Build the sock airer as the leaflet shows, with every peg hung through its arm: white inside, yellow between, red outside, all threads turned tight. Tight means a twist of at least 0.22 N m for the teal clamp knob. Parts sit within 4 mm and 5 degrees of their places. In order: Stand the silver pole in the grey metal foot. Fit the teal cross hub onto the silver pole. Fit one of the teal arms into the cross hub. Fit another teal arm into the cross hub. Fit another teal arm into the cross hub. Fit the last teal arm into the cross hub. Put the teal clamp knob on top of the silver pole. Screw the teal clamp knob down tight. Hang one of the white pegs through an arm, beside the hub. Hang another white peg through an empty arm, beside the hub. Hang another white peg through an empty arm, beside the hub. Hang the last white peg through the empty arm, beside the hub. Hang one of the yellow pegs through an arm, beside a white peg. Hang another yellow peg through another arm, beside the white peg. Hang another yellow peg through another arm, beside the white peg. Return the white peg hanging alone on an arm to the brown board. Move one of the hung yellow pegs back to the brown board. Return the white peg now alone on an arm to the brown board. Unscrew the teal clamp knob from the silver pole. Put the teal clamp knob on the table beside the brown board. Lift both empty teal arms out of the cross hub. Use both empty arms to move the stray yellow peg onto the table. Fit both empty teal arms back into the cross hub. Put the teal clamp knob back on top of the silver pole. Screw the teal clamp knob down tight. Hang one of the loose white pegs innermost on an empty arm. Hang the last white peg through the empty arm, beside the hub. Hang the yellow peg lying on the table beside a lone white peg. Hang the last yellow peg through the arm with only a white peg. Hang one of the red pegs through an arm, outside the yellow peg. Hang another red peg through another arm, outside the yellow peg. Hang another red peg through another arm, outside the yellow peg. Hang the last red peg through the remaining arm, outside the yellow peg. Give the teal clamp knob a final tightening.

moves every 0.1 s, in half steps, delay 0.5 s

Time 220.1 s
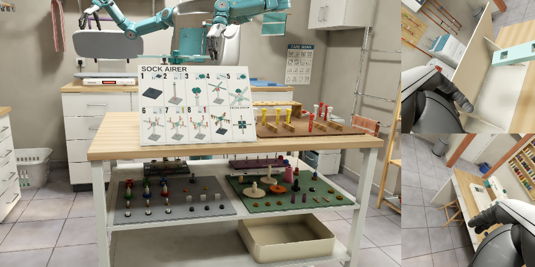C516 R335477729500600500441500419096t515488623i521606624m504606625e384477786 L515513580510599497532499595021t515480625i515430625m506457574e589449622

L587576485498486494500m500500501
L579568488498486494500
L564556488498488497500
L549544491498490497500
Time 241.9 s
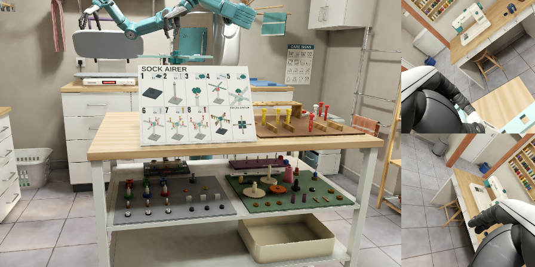C516 R335477729500600500441500419096t515488623i521606624m504606625e384477786 L463489633497600498591503542006t516467624i516437626m507455562e547467610

L504510507497502502500
L503514508
L502514503
L500514500
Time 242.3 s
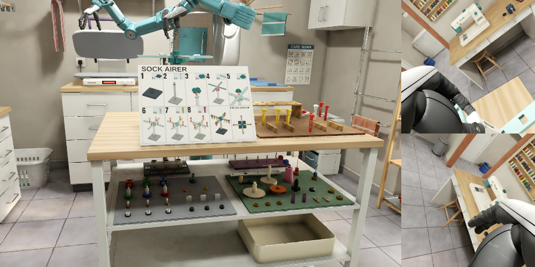C516 R335477729500600500441500419096t515488623i521606624m504606625e384477786 L463489633497600499591503541006t516467624i516437626m507455562e547468610

L500512500
hold
L500502500
hold
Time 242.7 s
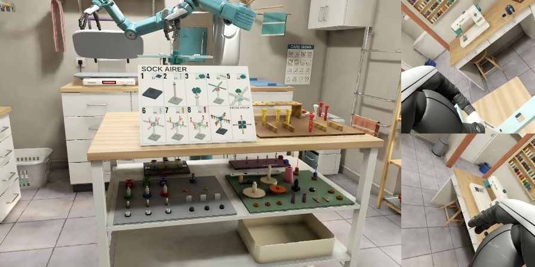C516 R335477729500600500441500419096t515488623i521606624m504606625e384477786 L463491634496600497592505540006t516467624i516437626m507455562e547469610

hold
L500512500
L500526500
L500540500
